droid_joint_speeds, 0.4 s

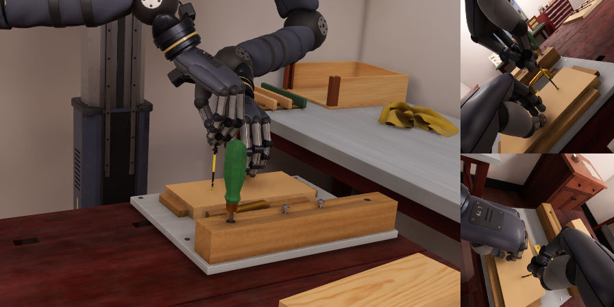R joints 33 34 -63 110 34 -59 20, 448 -38 107, -1 1 -100, 70 71 0, 0, tips 11 45 122, 21 44 123, 5 52 125, -12 47 120, -28 49 109. L joints 8 25 -61 104 -32 -47 64, 431 8 37, 36 -13 -92, -87 32 -38, 1, tips 14 -39 124, 21 -56 125, 4 -56 125, -13 -56 121, -28 -58 109. Torso joints 915. Base. Camera 1334 -536 391, -82 49 -29, 49 87 7

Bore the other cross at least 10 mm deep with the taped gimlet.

[-0.35, -0.67, 0.22, -0.09, -1.41, -1.17, 1.61, 1.00, 0.000, 0.000, 0.000, 0.000, 0.000, 0.000, 0.000, 0.000, 0.000, 0.000, 0.000, 0.000, 0.000, 0.000, 0.000, 0.00, -0.01, 0.00, -0.01, -0.01, 0.00, 0.00, 0.83, 0.000, 0.000, 0.000, 0.000, 0.000, 0.000, 0.000, 0.000, 0.000, 0.000, 0.000, 0.000, 0.000, 0.000, 0.000, 0.002, 0.000, 0.000, 0.000]
